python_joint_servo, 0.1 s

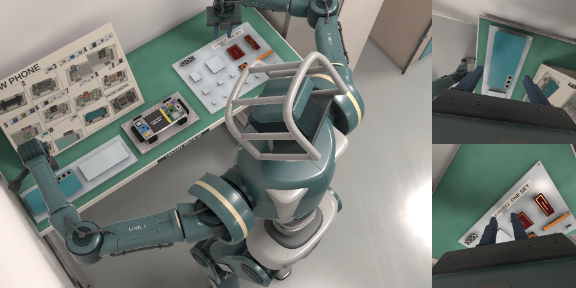R joints 84 48 -91 78 -93 84 -110, 537 -316 58, -1 -1 -100, -65 -76 1, 30. L joints 86 61 -91 76 -91 85 -84, 509 432 76, 0 0 -100, 99 -16 0, 88. Torso joints 416. Base. Camera -268 618 1725, 29 -34 -90, -71 -70 4
right.servo_j([1.459, 0.838, -1.582, 1.360, -1.631, 1.474, -1.914])
right.gripper.move(0.030)
left.servo_j([1.497, 1.071, -1.592, 1.335, -1.585, 1.479, -1.462])
left.gripper.move(0.088)
torso.move(0.416)
base.move(0.000, 0.000, 0.000)

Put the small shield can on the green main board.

right.servo_j([1.449, 0.836, -1.578, 1.354, -1.635, 1.471, -1.763])
